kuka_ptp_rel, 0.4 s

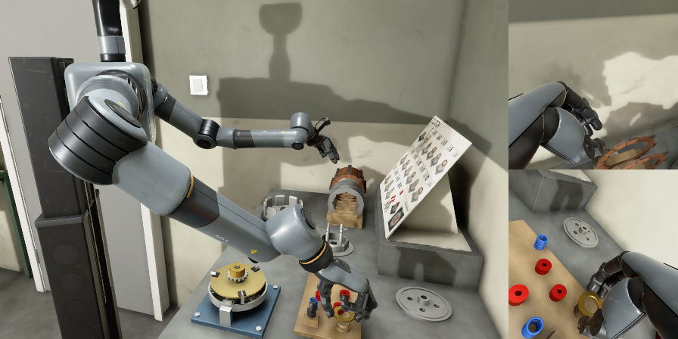R joints 4 90 -47 108 20 -30 84, 489 -461 50, 1 0 -100, 96 -27 1, 35, tips 17 22 123, 26 74 124, 6 74 124, -13 40 64. L joints 44 21 -32 64 -2 -65 109, 790 200 167, 49 -28 -82, -51 -86 -1, 12, tips 16 -33 123, 25 -61 124, 6 -61 125, -13 -40 67. Torso joints 715. Base. Camera 194 -963 524, 22 93 -30, 97 -23 -1

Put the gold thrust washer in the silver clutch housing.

R: PTP_REL {A1 4.01, A2 0.47, A3 0.88, A4 11.55, A5 2.09, A6 -9.89, A7 -2.09}
R: GRIP(20.0)
R: SET_thumb({thumb_x 0.8, thumb_y 2.8, thumb_z -0.1})
R: SET_index({index_x 0.0, index_y -2.2, index_z 0.1})
R: SET_middle({middle_x 0.0, middle_y -2.7, middle_z -0.3})
R: SET_ring({ring_x -0.1, ring_y 0.1, ring_z -4.0})
L: GRIP(12.1)
